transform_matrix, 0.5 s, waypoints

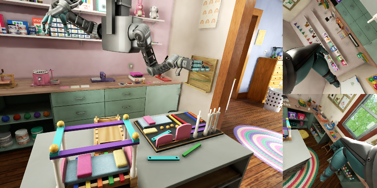R 543 49 517, 0 0 -100, 100 0 0, 96, tips 15 -12 123, 21 106 124, 4 106 125, -13 107 122. L 139 752 388, -25 97 2, -97 -25 -4, 72, tips 15 12 123, 15 -106 124, 6 -44 75, -10 -40 66. Base. Camera 1006 909 507, -79 -51 -34, -56 82 6
right matrix: -0.001 1.000 -0.001 0.543 1.000 0.001 0.001 0.049 0.001 -0.001 -1.000 0.517; gripper: 0.096; thumb: 0.015 -0.012 0.123; index: 0.021 0.106 0.124; middle: 0.004 0.106 0.125; ring: -0.013 0.107 0.122
left matrix: 0.037 -0.967 -0.251 0.139 0.026 -0.250 0.968 0.752 -0.999 -0.043 0.016 0.388; gripper: 0.072; thumb: 0.015 0.012 0.123; index: 0.015 -0.106 0.124; middle: 0.006 -0.044 0.075; ring: -0.010 -0.040 0.066
base: 0.000 0.000 0.000

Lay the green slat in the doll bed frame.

right matrix: -0.001 1.000 0.000 0.544 1.000 0.001 0.000 0.049 0.000 0.000 -1.000 0.517
left matrix: 0.424 -0.856 -0.295 0.096 -0.468 -0.486 0.738 0.770 -0.775 -0.175 -0.607 0.294; gripper: 0.071; index: 0.016 -0.106 0.124; middle: 0.006 -0.043 0.075; ring: -0.010 -0.040 0.067
